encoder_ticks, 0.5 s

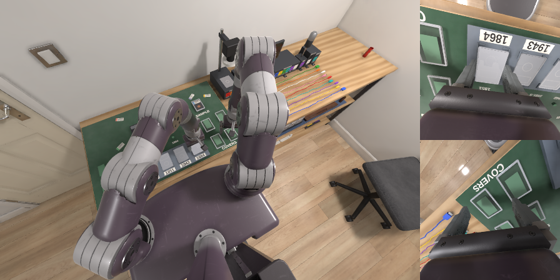R joints 28 31 40 104 1 5 -2, 332 -331 881, 0 0 -100, 46 89 0, 94. L joints -47 65 3 91 0 21 47, 357 -129 847, 0 0 -100, 0 100 0, 58. Torso joints 792. Base. Head -27 63. Camera -2 -32 1647, 40 -21 -89, -46 -89 0
2362,2400,2500,3228,2063,2110,2029,94,1513,2782,2084,3087,2044,2283,2586,58,792,0,0,2048,1736,2769

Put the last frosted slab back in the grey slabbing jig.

2362,2399,2500,3228,2063,2110,2029,94,1512,2802,2086,3071,2044,2278,2587,56,792,0,0,2048,1736,2769
